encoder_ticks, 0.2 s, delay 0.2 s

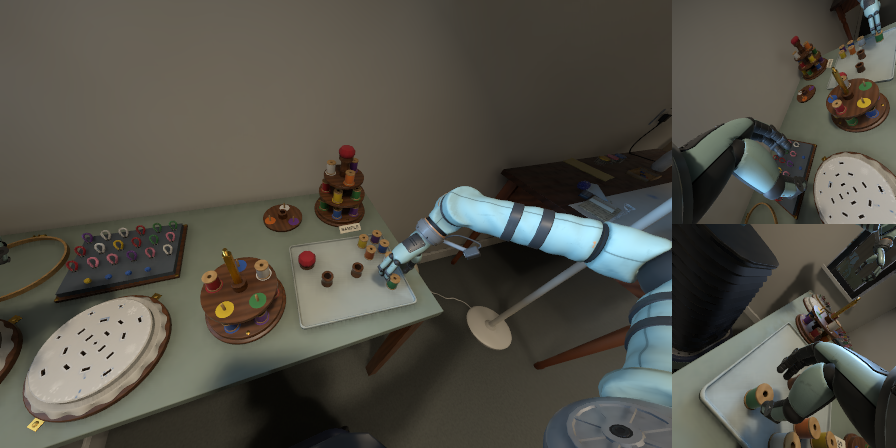R joints 42 90 -39 110 142 -71 -51, 430 -304 66, 0 0 -100, 0 100 0, 40, tips 13 13 104, 20 66 105, 5 66 105. L joints 75 108 -43 122 129 -67 23, 465 294 272, 0 -1 -100, -82 57 0, 39, tips 12 -13 104, 20 -65 105, 5 -65 105. Torso joints 147. Base. Head -20 31. Camera 211 -31 518, 64 -29 -71, -33 -94 9
2529,3071,1604,3303,3660,1243,1465,40,13,13,104,20,66,105,5,66,105,2901,3281,1559,3435,3519,1283,2314,39,12,-13,104,20,-65,105,5,-65,105,147,0,0,2048,1823,2404

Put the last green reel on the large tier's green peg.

2523,3077,1605,3301,3665,1241,1458,40,13,14,104,20,66,105,5,66,105,2901,3281,1560,3436,3518,1282,2315,39,13,-14,104,20,-66,105,5,-65,105,147,0,0,2048,1823,2404
